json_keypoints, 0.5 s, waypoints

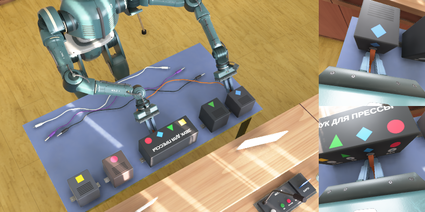R 646 -8 52, 65 1 -76, 3 -100 1, 14. L 641 469 52, 63 0 -77, 0 -100 -1, 14. Base. Camera 1434 -546 1639, -46 33 -82, 54 84 4
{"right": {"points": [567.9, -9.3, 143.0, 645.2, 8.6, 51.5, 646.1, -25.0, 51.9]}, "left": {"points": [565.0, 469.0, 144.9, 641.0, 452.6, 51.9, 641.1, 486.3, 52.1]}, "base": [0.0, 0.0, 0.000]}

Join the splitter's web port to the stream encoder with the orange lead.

{"right": {"points": [589.9, -9.4, 141.0, 669.7, 1.1, 51.4, 670.1, -18.9, 51.6]}, "left": {"points": [586.4, 468.2, 141.5, 664.9, 458.7, 50.7, 665.0, 478.8, 50.8]}, "base": [-1.2, -0.2, 0.001]}
